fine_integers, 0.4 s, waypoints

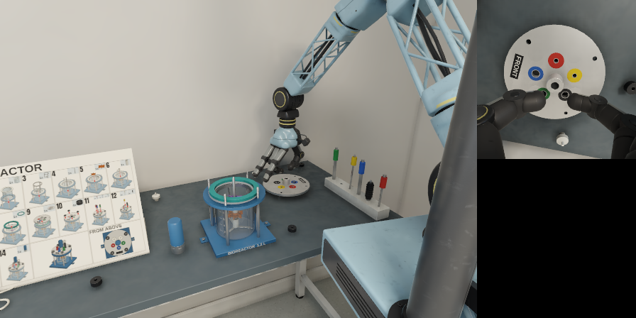R 697 127 77, -1 1 -100, -42 91 1, 27, tips 0 -26 158, 30 124 157, 0 24 160, -30 123 159. Base. Camera -278 473 535, 92 -15 -37, -18 -98 -4
69740,12694,7681,6669,-30663,-208,2659,0,-2582,15771,3034,12423,15673,0,2408,16002,-3034,12300,15859,0,0,0

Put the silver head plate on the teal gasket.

69738,12701,7682,6673,-30662,-211,4186,0,-3382,15771,3034,12419,15713,0,3167,16001,-3034,12465,15700,-14,0,-2
